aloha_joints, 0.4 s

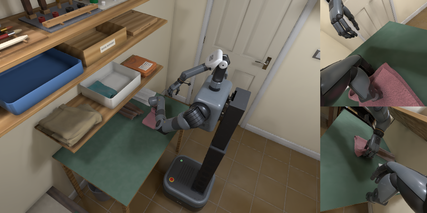R joints 6 88 -41 111 109 -28 -53, 428 -364 95, 1 0 -100, 58 81 0, 36, tips 17 20 124, 26 73 124, 6 73 124, -15 73 121. L joints 39 4 -61 68 53 -57 -35, 469 -141 19, 0 13 -99, 2 99 13, 29, tips 16 -9 123, 24 -55 125, 6 -54 125, -13 -52 122. Torso joints 747. Base. Camera -58 998 1365, 29 -64 -71, -88 -47 7
[0.676, 0.075, -1.072, 1.189, 0.920, -0.997, -0.610, 0.30, 0.016, -0.009, 0.123, 0.024, -0.055, 0.125, 0.006, -0.054, 0.125, -0.013, -0.052, 0.122, 0.106, 1.544, -0.714, 1.933, 1.895, -0.491, -0.926, 0.38, 0.017, 0.020, 0.124, 0.026, 0.073, 0.124, 0.006, 0.073, 0.124, -0.015, 0.073, 0.121, 0.747, 0.000, 0.000, 0.000]

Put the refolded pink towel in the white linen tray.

[0.674, 0.074, -1.070, 1.180, 0.928, -0.990, -0.622, 0.00, 0.018, -0.036, 0.120, 0.023, -0.040, 0.120, 0.006, -0.045, 0.122, -0.012, -0.048, 0.121, 0.108, 1.542, -0.714, 1.931, 1.894, -0.493, -0.925, 0.38, 0.017, 0.020, 0.124, 0.026, 0.073, 0.124, 0.006, 0.073, 0.124, -0.015, 0.073, 0.121, 0.747, 0.000, 0.000, 0.000]
